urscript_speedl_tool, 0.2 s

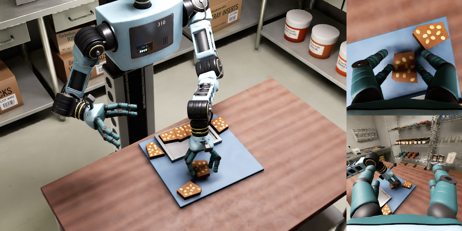R -148 969 977, 94 7 -34, -35 11 -93, 112, tips 19 -66 131, 19 66 131, -19 66 131, -19 -66 131. L 111 1186 978, 9 91 -40, -97 0 -22, 66, tips 19 41 131, 19 -41 131, -19 -33 132, -19 34 132. Base. Camera 1236, 0 69 73, 100 -1 0

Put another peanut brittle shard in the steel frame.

speedl(in_tool([0.000, 0.000, 0.000, 0.00, 0.00, 0.00]), a=5) # right
rq_move(0) # right
set_thumb([0.000, 0.000, 0.000]) # right
set_index([0.000, 0.000, 0.000]) # right
set_middle([0.000, 0.000, 0.000]) # right
set_ring([0.000, 0.000, 0.000]) # right
speedl(in_tool([-0.026, 0.033, -0.107, 0.04, 0.00, -0.08]), a=5) # left
rq_move(105) # left
set_thumb([0.000, 0.000, 0.000]) # left
set_index([0.000, 0.000, 0.000]) # left
set_middle([0.000, 0.000, 0.000]) # left
set_ring([0.000, 0.000, 0.000]) # left
set_base([0.000, 0.000, 0.00])
